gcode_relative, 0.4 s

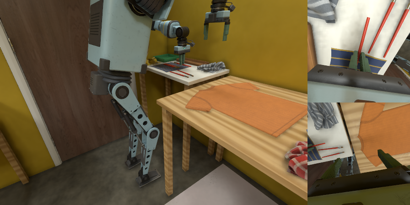R 376 -320 1038, 0 0 -100, 0 -100 0, 110. L 418 -18 852, 0 0 -100, -100 1 0, 9. Base. Camera -375 -917 1127, 46 77 -44, 84 -53 -6

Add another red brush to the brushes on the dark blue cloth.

T2 G91 G1 X8.7 Y76.2 Z-1.4 A0.0 B0.0 C0.0 S7.4
